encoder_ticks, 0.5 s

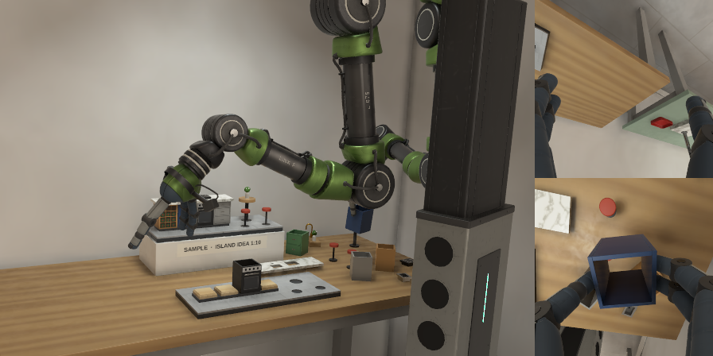R joints 31 -14 118 39 -113 72, 356 -310 188, 13 -5 -99, -6 -100 5, 52, tips 0 -34 145, 12 35 147, -12 35 147. L joints 66 -17 131 -6 -69 -137, 263 540 273, 40 7 -91, -17 98 0, 126, tips 0 75 145, 12 -74 147, -12 -74 147. Torso joints 837. Base. Camera -629 1223 580, 66 -73 -17, -73 -68 4
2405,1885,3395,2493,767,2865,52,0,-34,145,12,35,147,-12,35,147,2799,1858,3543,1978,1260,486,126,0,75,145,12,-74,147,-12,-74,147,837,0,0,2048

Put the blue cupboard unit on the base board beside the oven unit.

2133,1819,3466,2399,777,2567,37,0,-12,139,12,15,143,-12,16,143,2799,1858,3543,1979,1259,485,126,0,75,145,12,-74,147,-12,-74,147,837,0,0,2048
